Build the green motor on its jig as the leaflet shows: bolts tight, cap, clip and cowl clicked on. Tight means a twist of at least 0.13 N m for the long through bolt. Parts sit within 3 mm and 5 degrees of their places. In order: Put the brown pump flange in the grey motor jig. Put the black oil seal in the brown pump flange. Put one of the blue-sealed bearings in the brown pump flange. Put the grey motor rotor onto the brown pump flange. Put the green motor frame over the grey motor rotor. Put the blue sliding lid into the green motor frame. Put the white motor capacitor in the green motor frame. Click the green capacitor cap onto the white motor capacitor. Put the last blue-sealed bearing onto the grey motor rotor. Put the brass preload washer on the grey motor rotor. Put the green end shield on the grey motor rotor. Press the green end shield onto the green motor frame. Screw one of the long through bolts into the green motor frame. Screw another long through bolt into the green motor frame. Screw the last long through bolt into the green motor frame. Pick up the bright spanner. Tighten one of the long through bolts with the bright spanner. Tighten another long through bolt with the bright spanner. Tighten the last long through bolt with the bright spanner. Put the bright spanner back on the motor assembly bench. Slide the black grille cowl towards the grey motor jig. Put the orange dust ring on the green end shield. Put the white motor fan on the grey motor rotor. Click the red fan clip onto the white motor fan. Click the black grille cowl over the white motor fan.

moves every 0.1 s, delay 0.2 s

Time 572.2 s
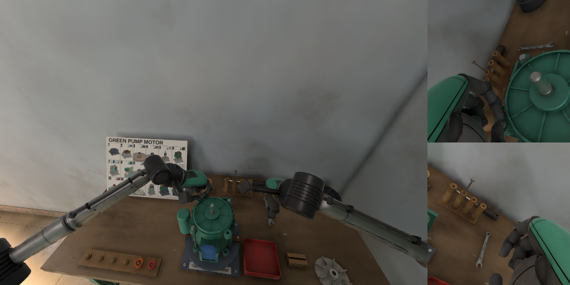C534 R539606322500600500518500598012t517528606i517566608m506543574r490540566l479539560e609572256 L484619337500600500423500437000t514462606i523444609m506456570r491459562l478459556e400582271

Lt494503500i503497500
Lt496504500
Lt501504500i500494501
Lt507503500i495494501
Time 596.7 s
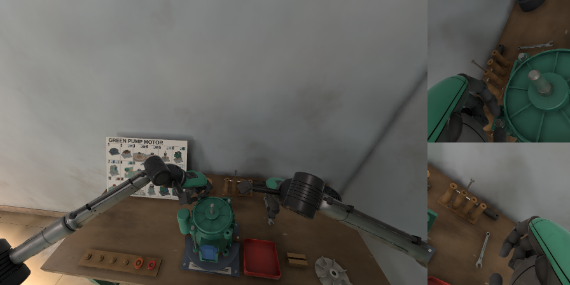C534 R539606322500600500518500598012t517528606i517566608m506543574r490540566l479539560e609572256 L484620337500600500423500437007t517469606i518437608m506457574r491460565l478461559e400583271

Lt500496500i500505500
Li500505500
Lt500501500i500499500
Lt501500498i501503498m500500499
Lt501496497i501506496m500500497r500500497l500500498
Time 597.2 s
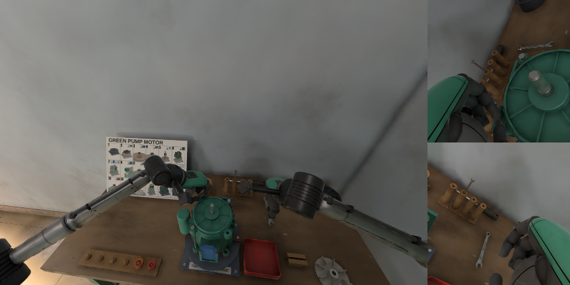C534 R539606322500600500518500598012t517528606i517566608m506543574r490540566l479539560e609572256 L484619337500600500423500437000t517465607i518442608m507457574r490459566l479461560e400583271

Li501508497l501500497
Lt500495498m500500497r500500497
Lt501494498i502508496m500500497r500500497l501500497
Lt501493497i502509495m500500497
Lt501493496m500500497r500500497l500500498
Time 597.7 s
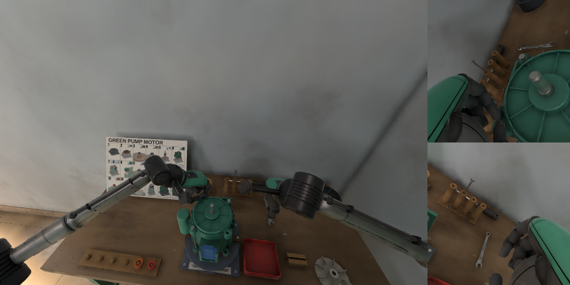C534 R539606322500600500518500598012t517528606i517566608m506543574r490540566l479539560e609572256 L484619337500600500423500437000t518464605i518443608m507456570r490460563l479461557e400583271

Lt500492496i501510494m500500497r500499497l500500498
hold
Lm500500497r500499498l500499498
hold
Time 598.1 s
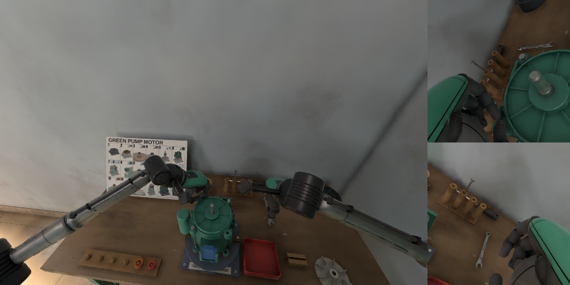C534 R539606322500600500518500598012t517528606i517566608m506543574r490540566l479539560e609572256 L484619337500600500423500437000t518464606i518443608m507456566r490459559l479461554e400582271

Lm500499498r500499498
hold
Lm500499499r500499499l500499499
hold
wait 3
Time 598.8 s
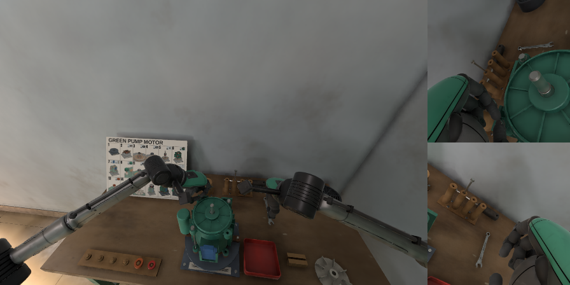C534 R539606322500600500518500598012t517528606i517566608m506543574r490540566l479539560e609572256 L484619337500600500423500437000t518464606i518443608m507455563r490458556l478459551e400582271

Lt501495497i501504497m500500501r500500501l500500501
Lt500502500i500496500m500500502r500501502l500501502
Lt500503500i500495500m500500503r500501503
Lt501503500m500500503l501500502
Lr500500502l501500502
Lm500500502
Li500501500r500500501
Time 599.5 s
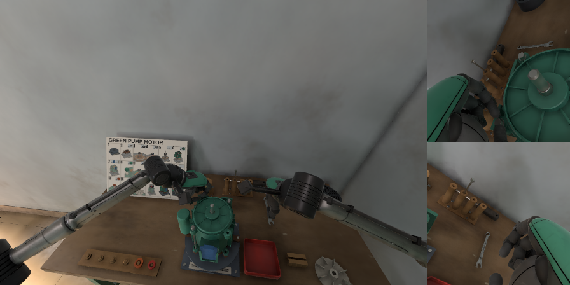C534 R539606322500600500518500598012t517528606i517566608m506543574r490540566l479539560e609572256 L484620337500600500423500437004t518466605i518438608m507455566r490459559l478460554e400583271

Lt500497499i500505499r500500501l500500501
Lt500491497i501511496m500500501r500500501
Lt500487496i502513495r500500501
Lt498490496i502512495m500500501
Ll500500501
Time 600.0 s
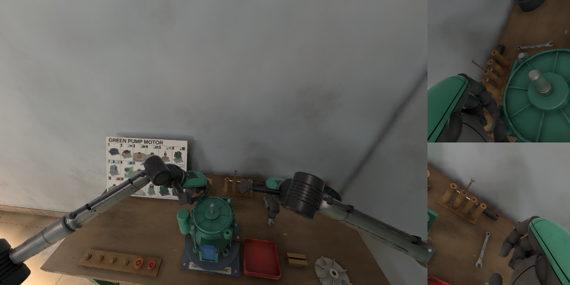C534 R539606322500600500518500598012t517528606i517566608m506543574r490540566l479539560e609572256 L484620337500600500423500437000t519464604i518442608m507455568r490459561l478460556e400583271

Lt499490495m500500501r500500501
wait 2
Lt499489494
hold
Li503512493
hold
Lt499502499i501500499
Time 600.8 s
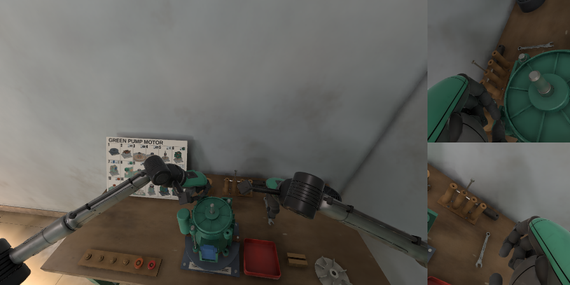C534 R539606322500600500518500598012t517528606i517566608m506543574r490540566l479539560e609572256 L484619337500600500423500437000t516463606i518442609m507455569r490459562l478460557e400582271

Lt500503500i499496500
Lt500504500i499495500
Li499496500
L500499500t502502500i498498500
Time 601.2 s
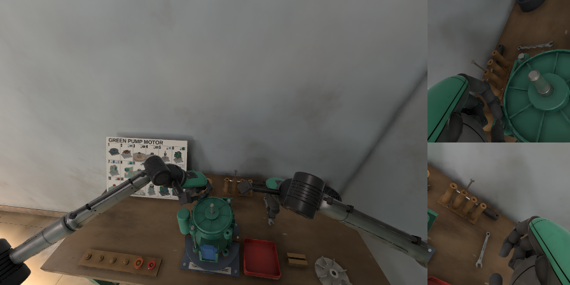C534 R539606322500600500518500598012t517528606i517566608m506543574r490540566l479539560e609572256 L484620337500600500423500437001t515464605i521441608m507455569r490459562l478460557e399583271

Lt504501500i497499500
hold
Lt502498499i499503499
Lt501493498i501508498
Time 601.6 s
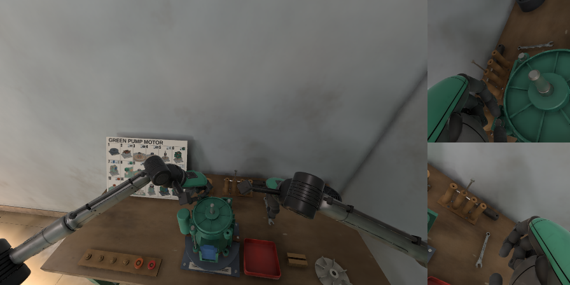C534 R539606322500600500518500598012t517528606i517566608m506543574r490540566l479539560e609572256 L484619337500600500423500437005t519467606i519438608m507455569r490459562l478460557e400583271

Lt500488496i502513496
Lt498489496i502512496
hold
Li501511494
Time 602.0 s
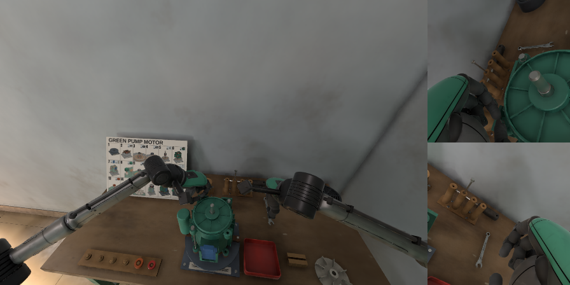C534 R539606322500600500518500598012t517528606i517566608m506543574r490540566l479539560e609572256 L484619337500600500423500437000t519464606i519442608m507455569r490459562l478460557e400583271

hold
Lt500490494
hold
hold
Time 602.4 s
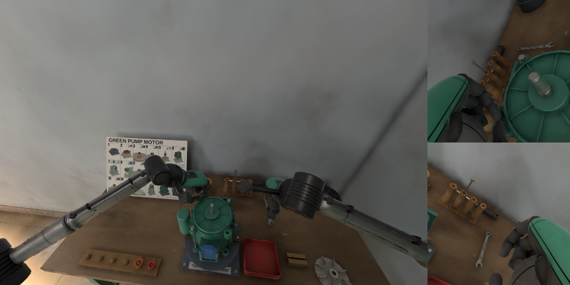C534 R539606322500600500518500598012t517528606i517566608m506543574r490540566l479539560e609572257 L484619337500600500423500437000t517463606i518443609m507455569r490459562l478460557e400582271

Lt500489494
hold
Lt500500499i501500499
Lt500502499i502497499
Lt500503499i502495499
Lt500503500i500496500
Lt501502500
Lt502501500i498499500
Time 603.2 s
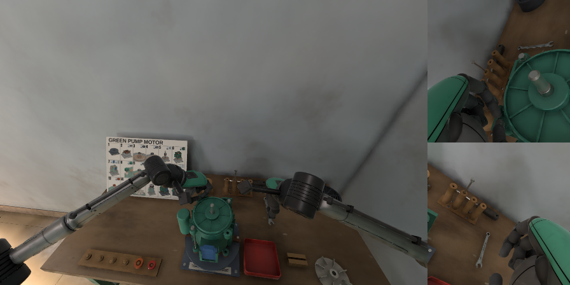C534 R539606322500600500518500598012t517528606i517566608m506543574r490540566l479539560e609572256 L484619337500600500423500437003t517465605i520439608m507455569r490459562l478460557e400583271

hold
Lt501499500i499501500
Lt501496499i501506499
Lt501490497i502512497
Lt500488496i502513495
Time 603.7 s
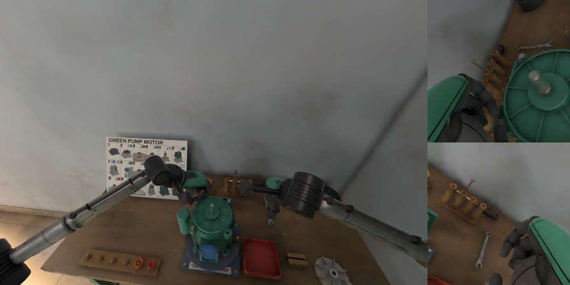C534 R539606322500600500518500598012t517528606i517566608m506543574r490540566l479539560e609572256 L484619337500600500423500437003t519465605i518440608m507455569r490459562l478460557e400583271

Lt498490496i502511495
hold
hold
hold
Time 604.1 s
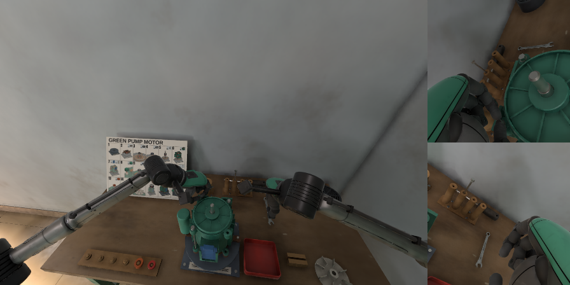C534 R539606322500600500518500598012t517528606i517566608m506543574r490540566l479539560e609572257 L484619337500600500423500437000t518463606i520443609m507455569r490459562l478460557e400582271

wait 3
Lt500490494
hold
Lt501492495i499508495
Lt501499498i498501498
Lt501503499i499495499
Lt501504500i500495500
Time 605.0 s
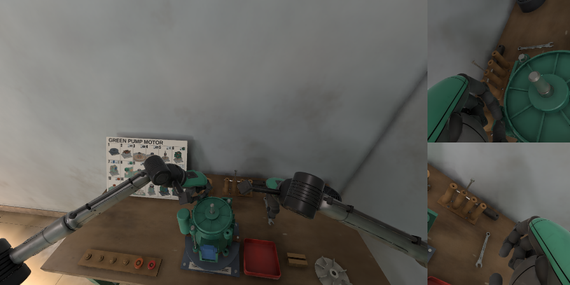C534 R539606322500600500518500598012t517528606i517566608m506543574r490540566l479539560e609572256 L484619337500600500423500437000t517463606i519443608m507455569r490459562l478460557e400583271

hold
hold
hold
hold
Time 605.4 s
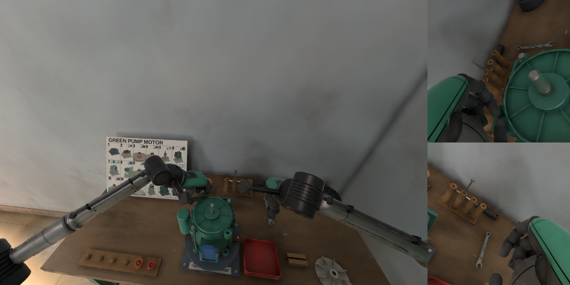C534 R539606322500600500518500598012t517528606i517566608m506543574r490540566l479539560e609572256 L484619337500600500423500437005t518467606i519438608m507455569r490459562l478460557e400583271

Lm500500502r500500501l500500501
Lt500502501i499500500m500501504r500500502l500500502
Lm500501504
Lt500496501i500505500r500501503l501501502
hold
Li501506500
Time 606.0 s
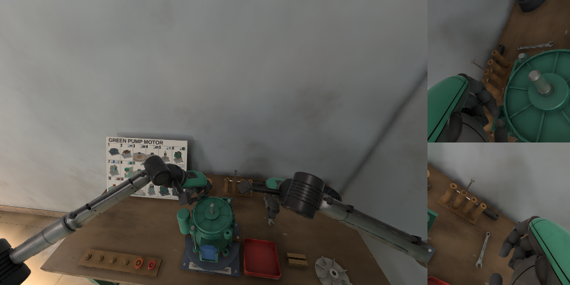C534 R539606322500600500518500598012t517528606i517566608m506543574r490540566l479539560e609572256 L484619337500600500423500437006t518468607i518438608m507456573r490459564l478460558e400583271

Li501506500
Lt500500499i500501499
Lt500500498i500503497r500500499
Lt500496496i501507495m500500497r500500497l500500498
Lt501493495i502510494l501500497
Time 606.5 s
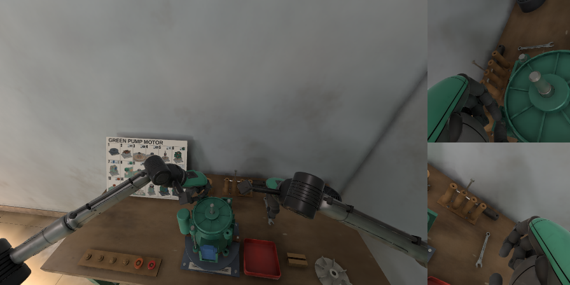C534 R539606322500600500518500598012t517528606i517566608m506543574r490540566l479539560e609572256 L484619337500600500423500437000t518464606i518443608m507456574r490460566l479461560e400583271

Lt501494497m500500497r500500497
Lt501492497i502511495m500500497r500500497l501500497
Lm500500497
Lm500500497r499500497l500500498
Lt501492496i502510494m500500497r499500497l500500498
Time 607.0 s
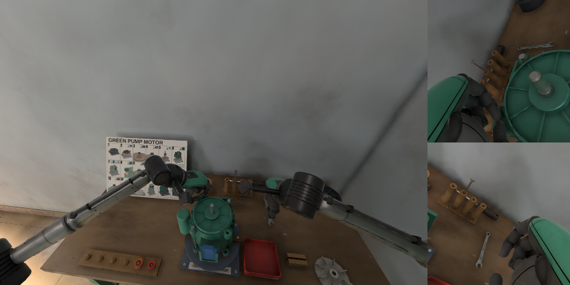C534 R539606322500600500518500598012t517528606i517566608m506543574r490540566l479539560e609572256 L484619337500600500423500437000t518464605i519443608m507456570r491460562l480461556e400583271

hold
Lm500500497r500499497l500499498
hold
hold
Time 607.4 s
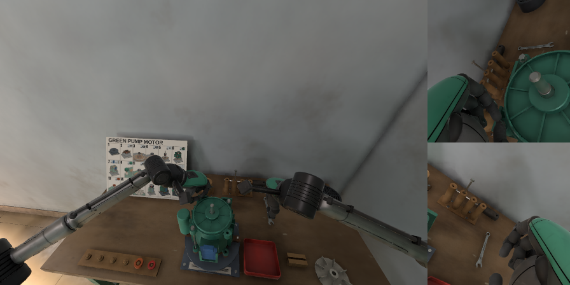C534 R539606322500600500518500598012t517528606i517566608m506543574r490540566l479539560e609572256 L484619337500600500423500437000t518464606i518444609m507456565r490460558l479461553e400583271

Lm500499498r500499499l500499499
hold
hold
Li502511493r500499499l500499499
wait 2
Lt501493497i502506497m500500501r500501501l500501501
Lt500501499i500497499m500500502r500501502l500501502
Lt500503500i500495500m500500503r500501503
Lt500503500l501500502
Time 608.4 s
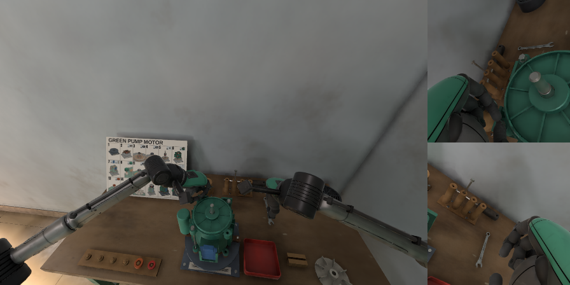C534 R539606322500600500518500598012t517528606i517566608m506543574r490540566l479539560e609572256 L484619337500600500423500437000t518464606i519443609m507455563r490459557l478459552e400582271

Lt501502501i499498501m500500502r500500502l501500502
Lt501501500m500500502r500500502
Lt501500500
Lt501497499i501504499m500500502r500500501l500500501
Lt500492497i502510496r500500501
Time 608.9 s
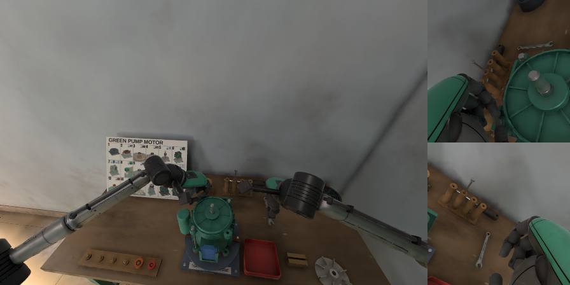C534 R539606322500600500518500598012t517528606i517566608m506543574r490540566l479539560e609572256 L484619337500600500423500437004t519467606i518439609m507455567r490459560l479459554e400583271

Lt500488496i502514495
Lt498490496i502512495r500500501
Ll500501501
Lt498489495i502512493
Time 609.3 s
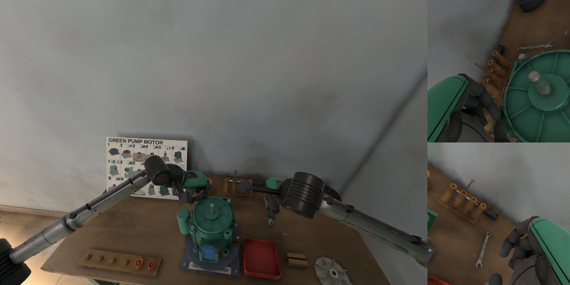C534 R539606322500600500518500598012t517528606i517566608m506543574r490540566l479539560e609572256 L484619337500600500423500437000t519464606i518443610m507455568r490459561l478459555e400582271

hold
Lt499488494i503513493m500500501
hold
Lt499487494r500500501
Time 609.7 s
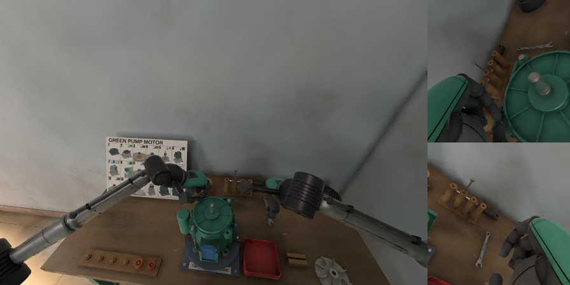C534 R539606322500600500518500598012t517528606i517566608m506543574r490540566l479539560e609572257 L484619337500600500423500437000t517463607i518443610m507455568r490459562l478460556e400583271

Li503513494
hold
Lt494498499i504503499
Lt493501499i502499498
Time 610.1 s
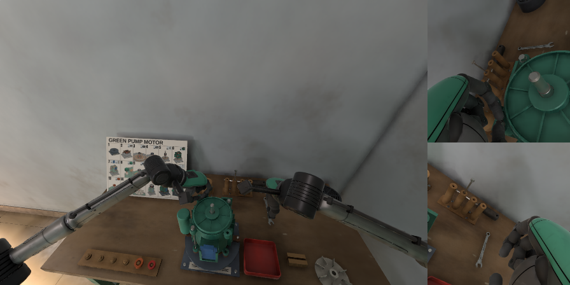C534 R539606322500600500518500598012t517528606i517566608m506543574r490540566l479539560e609572257 L484619337500600500423500436000t515462607i526445610m507455569r490459563l478460556e400582271

Lt493502499i502498499
L501500498t498503500i501497500
Lt504503500i497495501
Lt509503500i493494501
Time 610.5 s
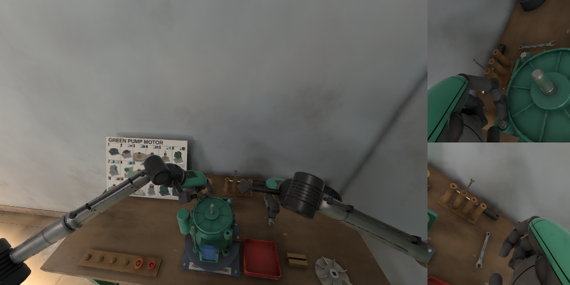C534 R539606321500600500518500598012t517528606i517566608m506543574r490540566l479539560e609572256 L483619337500600500423500436000t508463606i527445608m507455569r490459563l478460556e400582271

Lt510503499i492496500
Lt506500499i494501499
Lt502495498i498507497
Lt501489497i502512496
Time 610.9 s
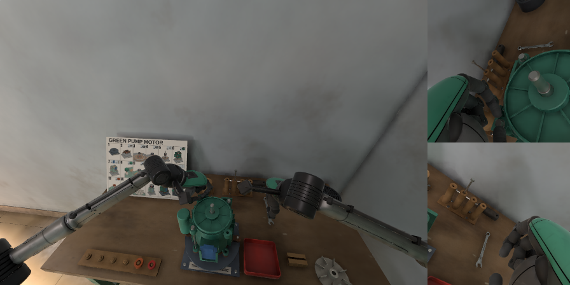C534 R539606322500600500518500598012t517528606i517566608m506543574r490540566l479539560e609572257 L484619337500600500423500437004t518467605i519439609m507455569r490459563l478460556e400582271

Lt500488496i502512496
Lt498489496i502512495
hold
Lt498489494i502512493
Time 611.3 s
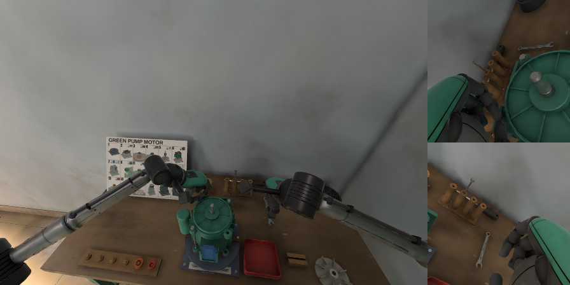C534 R539606322500600500518500598012t517528606i517566608m506543574r490540566l479539560e609572256 L484619337500600500423500437000t518463606i518443610m507455569r490459563l478460556e400582271

Lt499488494
Li503513493
Lt500487494
Li503512494
hold
Lt500487493i501513493
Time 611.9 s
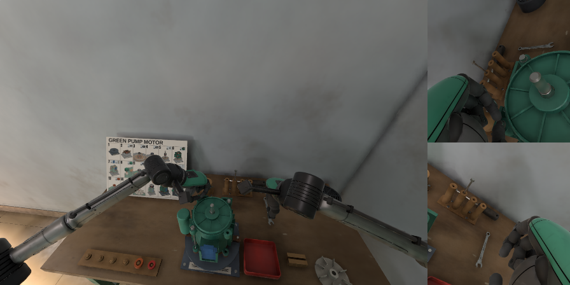C534 R539606322500600500518500598012t517528606i517566608m506543574r490540566l479539560e609572256 L484619337500600500423500437000t516463607i520443610m507455569r490459563l478460556e400582271

Lt493500499i503501499
Lt492502499i505499499
Lt494503499i504498499
L500500499t501503499i499495500
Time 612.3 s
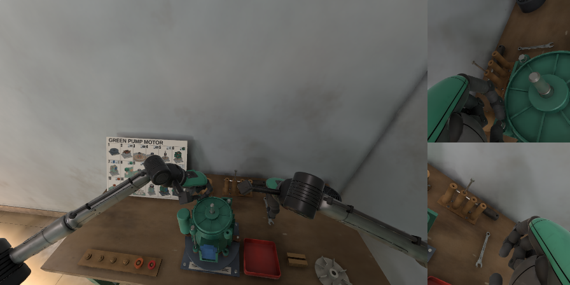C534 R539606322500600500518500598012t517528606i517566608m506543574r490540566l479539560e609572256 L484619337500600500423500437000t510462606i526445609m507455569r490459563l478460556e400582271

Lt507503499i494494501
Lt511503500i492496501
Lt509501500i494499500
Lt504497499i497505499
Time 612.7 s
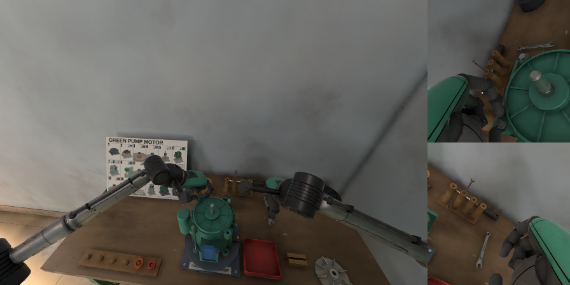C534 R539606322500600500518500598012t517528606i517566608m506543574r490540566l479539560e609572257 L484619337500600500423500437004t515466605i521439609m507455569r490459563l478460556e400582271

Lt501491497i501511497
Lt500488496i502513495
Lt498491497i502512494
hold
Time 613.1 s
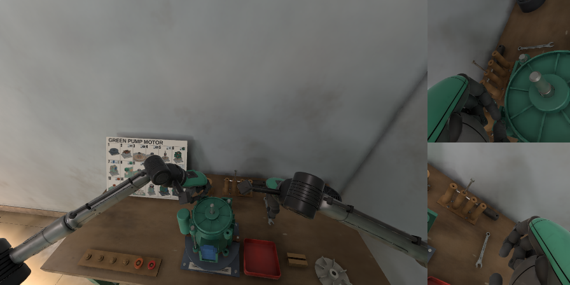C534 R539606321500600500518500598012t517528606i517566608m506543574r490540566l479539560e609572256 L484619337500600500423500437000t519459603i519444609m507455569r490459563l478460556e400582271

Lt498497499i502510494
Lt498496498
hold
Lt499495498
Lt499495498i502511494
Li503511495
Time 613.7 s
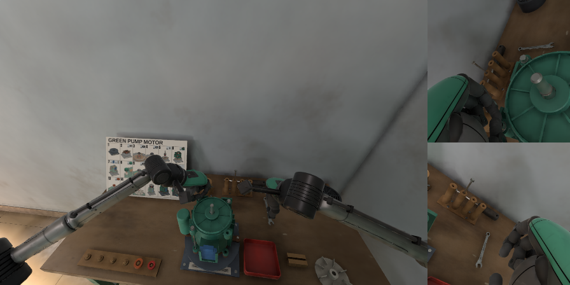C534 R539606321500600500518500598012t517528606i517566608m506543574r490540566l479539560e609572256 L484619337500600500423500437000t516456603i518445609m507455569r490459563l478460556e400582271

Lt499495498
Lt493506503i504501500
Lt493509503i503495501
Lt494510503i504494501
Lt499506501i501494501
